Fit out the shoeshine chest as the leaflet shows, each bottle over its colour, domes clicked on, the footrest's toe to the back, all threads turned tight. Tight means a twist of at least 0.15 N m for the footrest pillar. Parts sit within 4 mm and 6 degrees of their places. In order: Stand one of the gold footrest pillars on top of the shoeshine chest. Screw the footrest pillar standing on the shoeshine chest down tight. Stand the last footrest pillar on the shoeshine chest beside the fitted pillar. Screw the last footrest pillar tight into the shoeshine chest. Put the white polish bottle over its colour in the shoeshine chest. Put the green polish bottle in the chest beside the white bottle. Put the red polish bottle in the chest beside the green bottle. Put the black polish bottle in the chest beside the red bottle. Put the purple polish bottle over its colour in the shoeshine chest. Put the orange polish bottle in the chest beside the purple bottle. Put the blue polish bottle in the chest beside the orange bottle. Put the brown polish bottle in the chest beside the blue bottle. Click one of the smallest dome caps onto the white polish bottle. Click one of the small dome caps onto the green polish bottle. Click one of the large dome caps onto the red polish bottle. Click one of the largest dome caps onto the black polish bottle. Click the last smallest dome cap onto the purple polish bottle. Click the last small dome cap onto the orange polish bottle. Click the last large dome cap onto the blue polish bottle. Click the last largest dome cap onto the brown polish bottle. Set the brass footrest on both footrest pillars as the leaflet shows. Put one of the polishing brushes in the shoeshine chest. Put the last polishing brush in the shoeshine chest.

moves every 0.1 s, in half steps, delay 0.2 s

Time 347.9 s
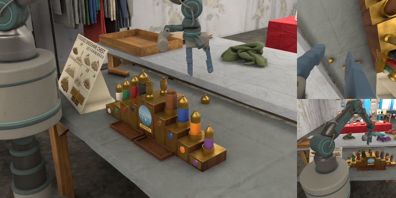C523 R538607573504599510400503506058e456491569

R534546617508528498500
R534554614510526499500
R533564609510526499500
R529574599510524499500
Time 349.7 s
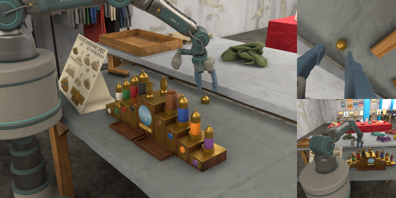C523 R552640617508598519409500541058e466529589

R494522498499500497500
R492544497
R494556498
R500548500
R501534498
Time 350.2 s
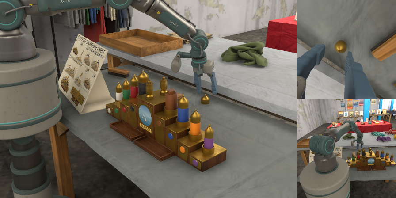C523 R552647616509598519409500541058e467534589

R501516498
hold
R496500500
R496498500500502500460
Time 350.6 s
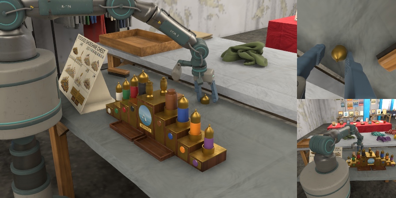C523 R553653616509598519409501541058e467540589

R497496501500502500460
R497496501498500499460
hold
R496496500501500498460
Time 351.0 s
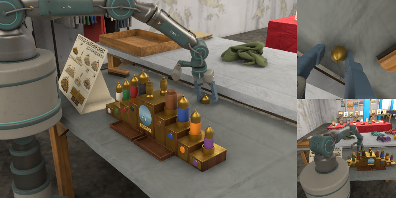C523 R553654616509598519409500542052e467540589

R497496501501500498490
R497496501500500500490
R497496501500500500490
hold
